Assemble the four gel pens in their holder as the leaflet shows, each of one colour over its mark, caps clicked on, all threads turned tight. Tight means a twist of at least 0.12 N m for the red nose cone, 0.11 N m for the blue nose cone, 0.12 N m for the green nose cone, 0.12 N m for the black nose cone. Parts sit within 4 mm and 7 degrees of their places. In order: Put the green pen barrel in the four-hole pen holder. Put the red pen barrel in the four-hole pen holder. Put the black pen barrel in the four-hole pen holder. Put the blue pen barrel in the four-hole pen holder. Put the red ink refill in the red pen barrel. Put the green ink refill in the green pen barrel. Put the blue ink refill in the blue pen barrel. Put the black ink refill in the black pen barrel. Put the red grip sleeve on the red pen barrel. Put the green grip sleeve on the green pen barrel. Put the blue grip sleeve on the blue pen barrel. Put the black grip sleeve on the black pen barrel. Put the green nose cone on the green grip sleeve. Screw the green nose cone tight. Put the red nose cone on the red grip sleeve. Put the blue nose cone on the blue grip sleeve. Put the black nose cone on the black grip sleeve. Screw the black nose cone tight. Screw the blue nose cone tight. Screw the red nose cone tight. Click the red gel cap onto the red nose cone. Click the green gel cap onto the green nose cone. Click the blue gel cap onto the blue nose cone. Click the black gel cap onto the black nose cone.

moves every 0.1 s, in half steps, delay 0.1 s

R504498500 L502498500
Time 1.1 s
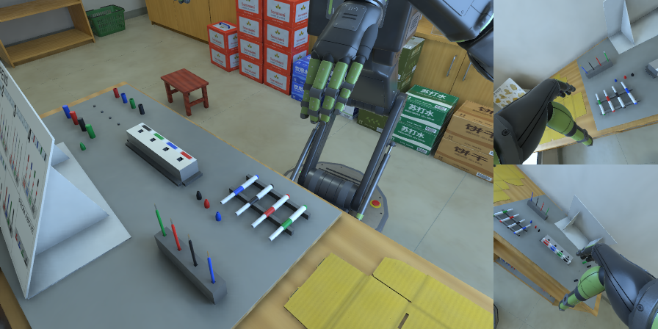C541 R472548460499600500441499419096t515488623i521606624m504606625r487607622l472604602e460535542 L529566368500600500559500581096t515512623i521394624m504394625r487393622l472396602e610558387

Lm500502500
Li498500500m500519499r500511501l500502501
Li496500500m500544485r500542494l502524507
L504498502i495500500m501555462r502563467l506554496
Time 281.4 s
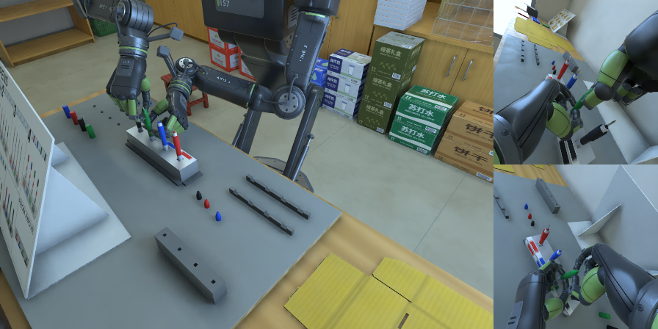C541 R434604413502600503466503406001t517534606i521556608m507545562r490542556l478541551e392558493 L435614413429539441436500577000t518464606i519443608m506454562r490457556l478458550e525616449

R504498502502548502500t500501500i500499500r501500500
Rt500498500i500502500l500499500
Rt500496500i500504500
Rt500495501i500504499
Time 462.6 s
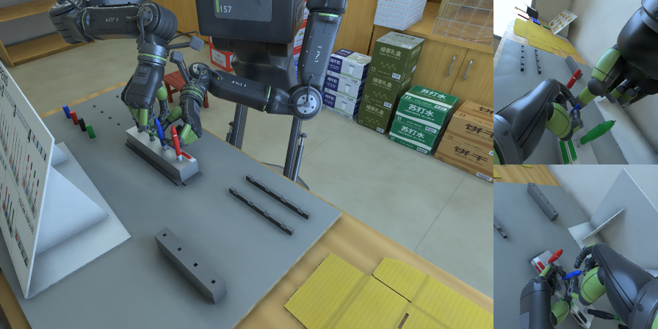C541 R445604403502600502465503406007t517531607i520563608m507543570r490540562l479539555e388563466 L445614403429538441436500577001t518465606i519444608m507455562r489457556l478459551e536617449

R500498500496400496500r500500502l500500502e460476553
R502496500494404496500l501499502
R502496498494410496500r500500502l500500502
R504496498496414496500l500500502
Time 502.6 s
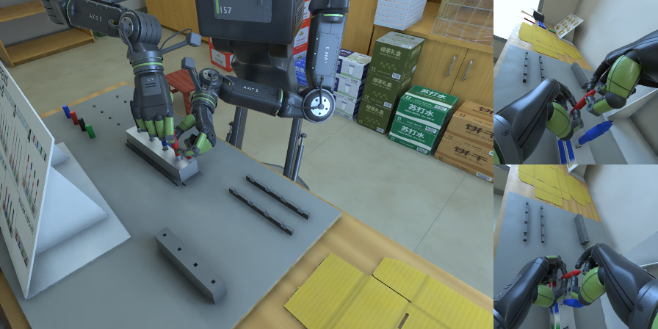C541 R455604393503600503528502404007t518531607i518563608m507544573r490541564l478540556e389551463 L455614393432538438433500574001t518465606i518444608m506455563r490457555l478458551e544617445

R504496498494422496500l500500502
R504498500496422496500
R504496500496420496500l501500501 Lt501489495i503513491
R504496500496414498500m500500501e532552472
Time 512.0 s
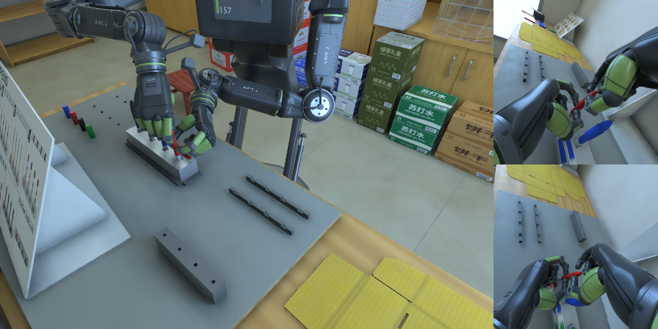C541 R454604393503600503520502402007t518531606i518563608m507544573r490541564l478540556e389558464 L455614393432538438432500574000t518465606i524446608m507455562r490457555l478458551e543618445

R504498500496416496500r500499501l500500502
R502496498496416496500t499501500r500499501l501500501
R504496500496414496500
R504498500496410496500l501500501
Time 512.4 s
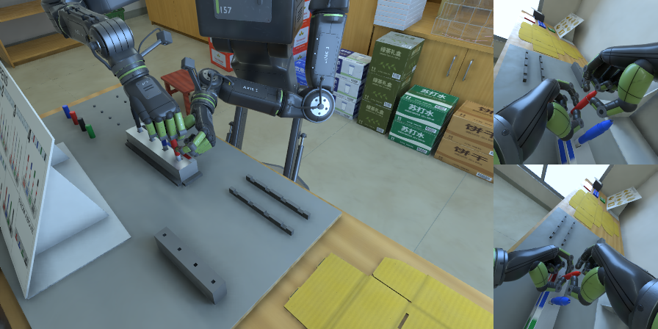C541 R454604393503600502574499433007t518531606i518563608m507544573r490540565l478540558e388558465 L455614393432538438433500574000t519465606i524446608m507455562r490457555l478458551e543617445

R506498500496406498500
R506498502494400498500 Lt503487493i498511493
R506498504494394498500t500503500i500496500m500500501r500500501
R504498504496390498500t501500500i501495500
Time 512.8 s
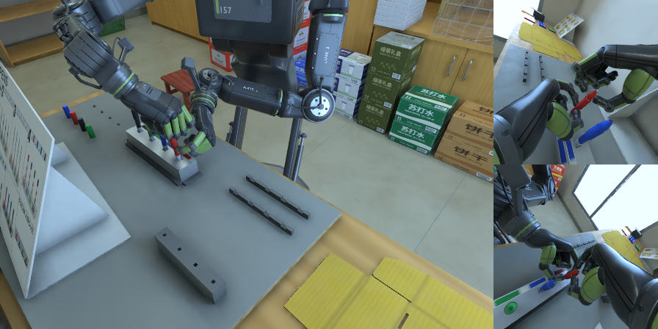C541 R455604393504600502599497486007t517531606i518563608m507544573r490540566l479540559e398562456 L455614393432538438433500574000t519465606i523446608m507455562r490457555l478458551e543617445

R504496502496392498500i501495500 Li503510493
R504496504498424500500i501495500
Rt500499500i500497500 Lt503488494i501511493
R498500504500494502500t500503499i500498498m500500499r500500499 Li496512492
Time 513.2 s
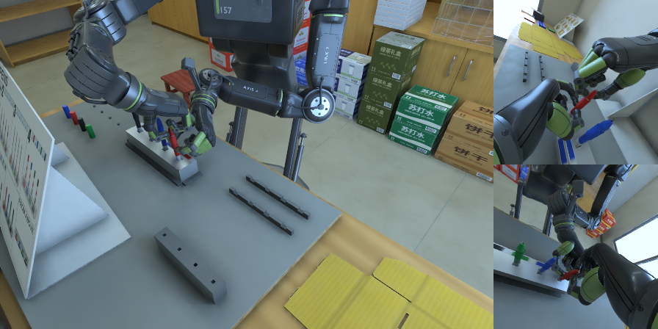C541 R456604393506600502579494562004t518532606i519557608m507544574r490540566l479540559e416559444 L455614393432538438433500574000t520465606i525445608m507455562r490457555l478458551e543617446

R496500502500502502500t500507497i501495496m500500497r500500497l500500498
R498500500502532502500t500509496i501493495e469500518 Li501511493
R498498500502570504500m500500497r500500497l500500497
R496496502504592504500t502508497i502492496m500500497r500500497
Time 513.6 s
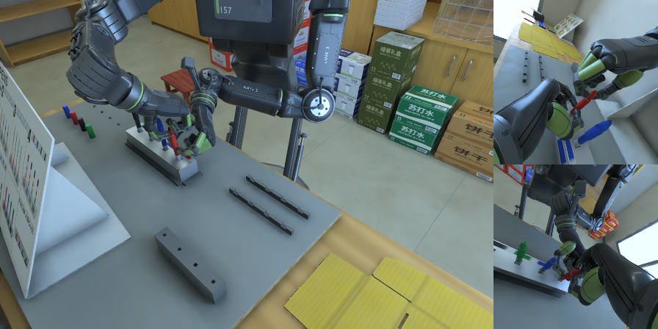C541 R456604393504600502582495557001t517534605i519556607m507544572r490540564l479540558e414559445 L455613393432538438433500574000t519465606i519444608m507455562r490457555l478458551e543617445

R496496502504598502500m500500497l501500498
R498496502502598500500m500500497r500500497l501501498
R500498502502596502500m500500497l500501498e433498559
R500498502504594502500m500500497r500500497l500500498
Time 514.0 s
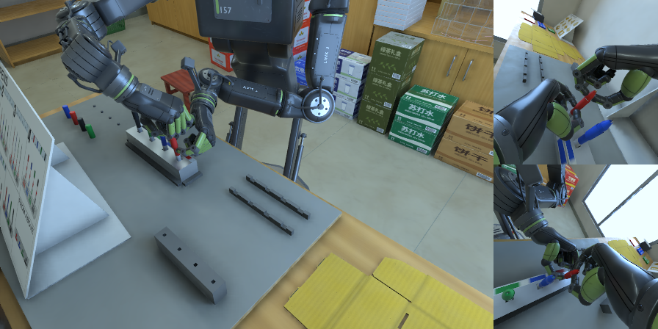C541 R455604393503600502600497491001t517535606i520556608m507544568r491540561l479540555e397563457 L455613393432538438433500574000t519465606i519444608m507455562r490457555l478458551e543617445

R500496502504592500500m500500497l500500498
R500498504502588500500
R502498504502586502500m500501498r499501498l500501498e483488517
R502496504502586502500
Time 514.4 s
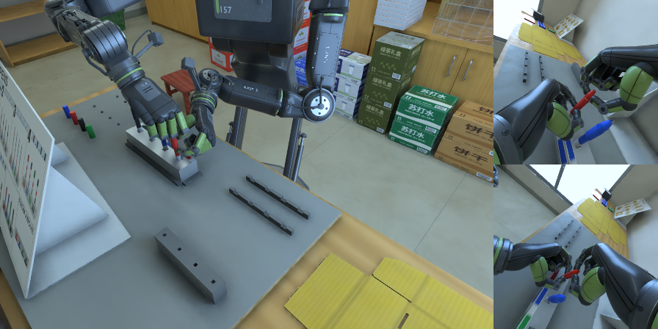C541 R454604393503600502573499432001t517535606i520556608m507544565r491540558l479540553e388559465 L455614393432538438433500574000t519465606i519444608m507455562r490457555l478458551e543617445

R502498504502588502500
R502498502504592502500m500500499r500502499l500501499
R502498502504594504500
R502496504504596504500
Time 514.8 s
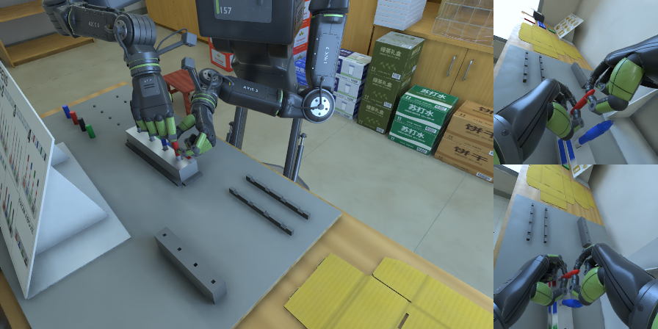C541 R454604393504600503517502402001t517535606i520556608m507545563r490541556l478541551e389558464 L455614393432538438433500574000t519465606i519444608m507455562r490457555l478458551e543618445

R504496504504598504500
R504496502502586504500
R504496502500550504500
Lt501489494
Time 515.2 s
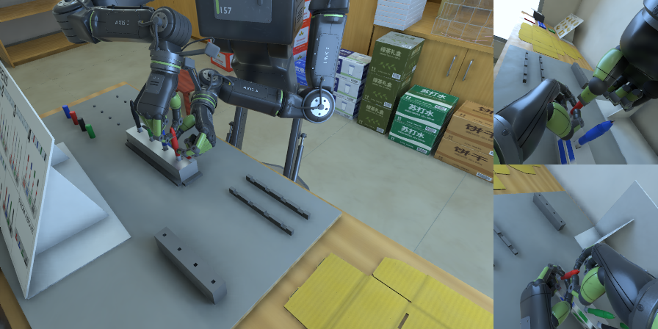C541 R454604394504600502452504412001t517534606i520556608m507545563r490542556l478542551e399560454 L455614393432538438432500574000t519464606i519444609m507455562r490457555l478458551e543618445

hold
hold
Rt502505498i500494497
Rt501501499i500499499
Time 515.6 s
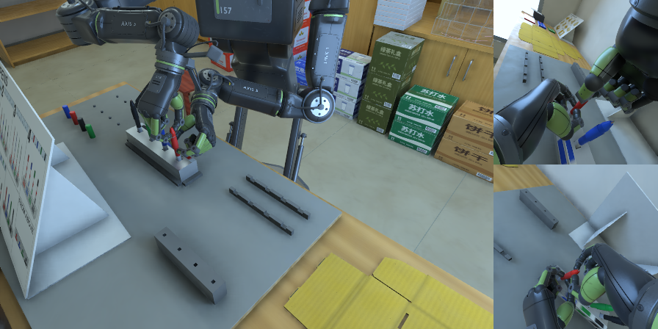C541 R454604394504600502446504416001t517535606i520556608m507545563r490542556l478542551e401560453 L455614393432538438432500574000t519464606i519444609m507455562r490457555l478458551e543618445

Rt500498500i500502500
Rt500496501i500504500
Rt500496500i500504500
Rt500497500
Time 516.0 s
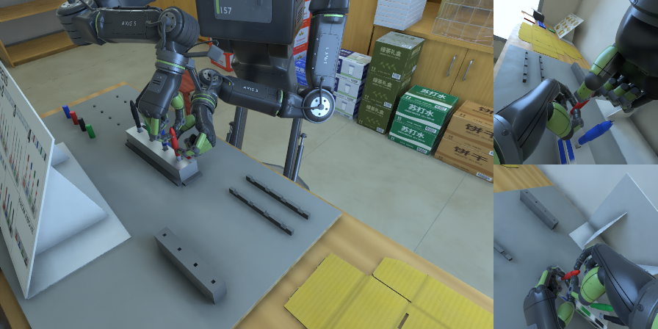C541 R454604394504600502446504416005t517531607i520559608m507545563r490542556l478542551e401560453 L455614393432538438433500574000t519464606i519444609m507455562r490457555l478458551e543618445

Rt500500499i500503500m500499503r500499502l500499501 Lt501490495
Rt500501500i499502500m500499507r500498506l501497503 Lt501489494i502512492
R502500502500488500500m500498507r500500505l500499504 Lt501490494
R500500500498448498500m499500506r500499503l500499503 Lt500493496i500509494
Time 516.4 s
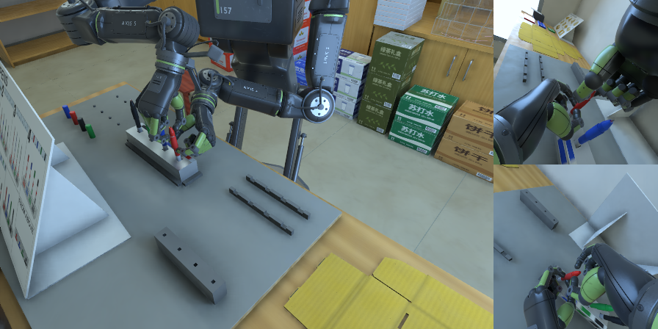C541 R454604394504600502447504416007t517531606i519562608m507544568r490541560l479540553e401560453 L455614393432538438433500574000t519464606i522444608m507455562r490457555l478458551e543618445

R500498500498410498500i499500500m499500505r500500502l500499505e440494551 Lt501492496i498509494
R500496502496396496500r500500502 Lt501490495i499510494
R500496502494396496500m500500502r500500502l501500504e450486550 Lt502488494i502511493
R500498500494404496500r500500502e465482535
